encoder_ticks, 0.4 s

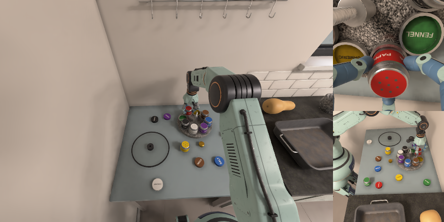R joints -4 50 66 -1 57 -63, 629 39 66, 1 -1 -100, 40 92 0, 43, tips 0 -29 146, 25 15 146, -26 16 146. Torso joints 300. Base. Camera 50 207 692, 68 -2 -74, -3 -100 0
2006,2612,2803,2038,2701,1336,43,0,-29,146,25,15,146,-26,16,146,300,0,0,2048

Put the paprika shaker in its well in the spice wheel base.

2006,2616,2805,2037,2694,1336,28,0,-11,139,1,2,134,-1,1,134,300,0,0,2048
